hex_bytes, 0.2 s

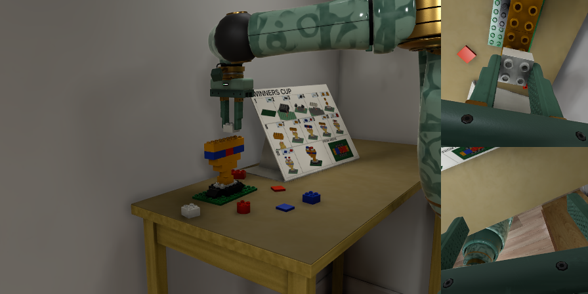R 535 -54 1380, 0 100 0, 81 0 58, 110. L 27 149 1057, -1 100 0, -77 -1 64, 30. Base. Camera 1134, 0 19 98, 100 2 0

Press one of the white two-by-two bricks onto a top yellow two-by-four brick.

8008008008008008000007F07ED83B8048297E5D01800800800
